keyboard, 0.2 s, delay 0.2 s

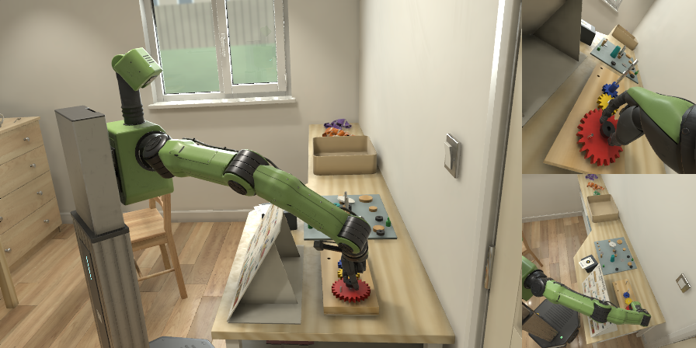R 196 670 1025, 1 100 0, 27 0 96, 2, tips 0 36 124, 29 60 124, 6 45 70, -10 42 61. Base. Camera 737, -2 32 95, 100 6 0

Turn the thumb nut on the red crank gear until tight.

> x2 thumb 1 0 -2 index -2 1 -1
